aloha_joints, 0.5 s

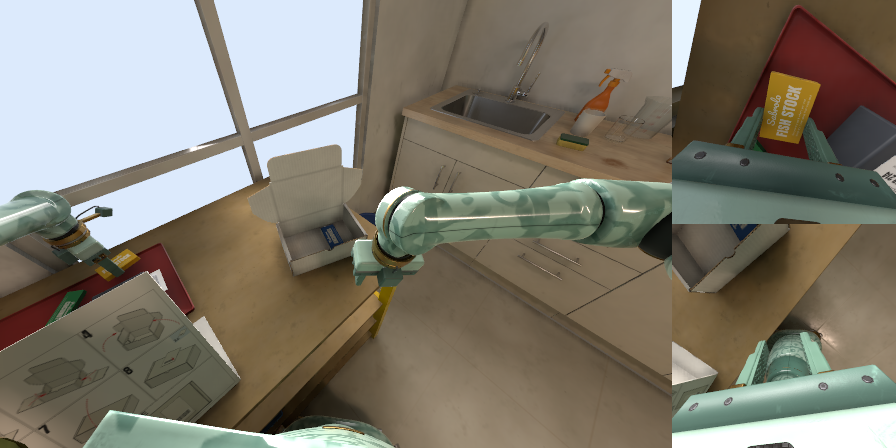R joints 94 26 -98 119 102 -90 112, 389 -37 969, 13 13 -98, 19 -98 -11, 45. L joints 71 69 -90 46 123 -79 -26, 412 664 853, 0 0 -100, -39 -92 0, 54. Torso joints 350. Base. Camera 142 10 1387, 68 8 -73, 11 -99 0
[1.237, 1.209, -1.572, 0.800, 2.152, -1.378, -0.457, 0.49, 1.637, 0.453, -1.718, 2.085, 1.774, -1.576, 1.947, 0.41, 0.350, 0.000, 0.000, 0.000]

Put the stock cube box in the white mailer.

[1.490, 1.371, -1.634, 1.318, 2.068, -1.578, 0.247, 0.44, 1.636, 0.453, -1.718, 2.083, 1.773, -1.575, 1.945, 0.41, 0.351, 0.000, 0.000, 0.000]
